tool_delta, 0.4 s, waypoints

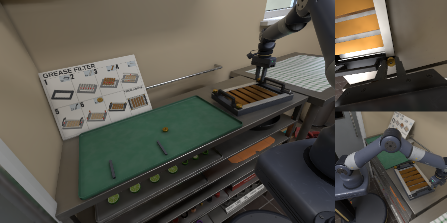R 495 363 868, 0 100 -1, -42 1 91, 23. Base. Camera 417, -5 52 85, 99 10 0

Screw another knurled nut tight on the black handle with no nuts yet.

R500501500500500597488 B500500500
